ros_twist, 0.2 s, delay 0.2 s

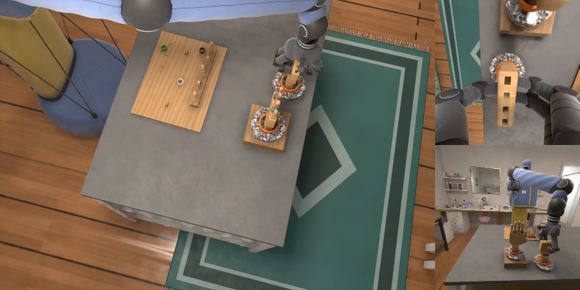R 1027 -134 953, 0 2 -100, -100 4 0, 19, tips 0 -23 158, 15 18 159, -15 18 160. Base. Camera 884 -808 2147, -5 29 -96, 98 20 1

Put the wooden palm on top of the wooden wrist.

twist: {linear: {x: -0.001, y: 0.000, z: -0.005}, angular: {x: 0.00, y: 0.00, z: 0.00}}
gripper: {position: 0.018}
thumb: {thumb_x: 0.000, thumb_y: -0.061, thumb_z: 0.027}
index: {index_x: 0.000, index_y: 0.053, index_z: 0.025}
middle: {middle_x: 0.000, middle_y: 0.054, middle_z: 0.028}
cmd_vel: {linear: {x: 0.000, y: 0.000}, angular: {z: 0.00}}
